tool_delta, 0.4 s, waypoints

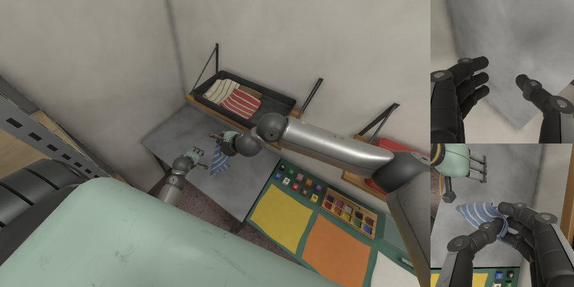R 31 544 383, -27 79 55, 30 -47 83, 0, tips 0 -6 143, 23 4 144, 0 12 147, -23 3 144. L -108 758 444, 13 77 63, -41 62 -67, 37, tips 0 28 145, 23 -27 147, 0 -27 146, -23 -25 147. Base. Head 23 54. Camera 913, 0 81 58, 100 0 0

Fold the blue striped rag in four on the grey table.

R500499500t500507496i500499499m500491497r500499500 L485516482513503482504t500502500i500498500m500498500r500497500 B500500500 E499500
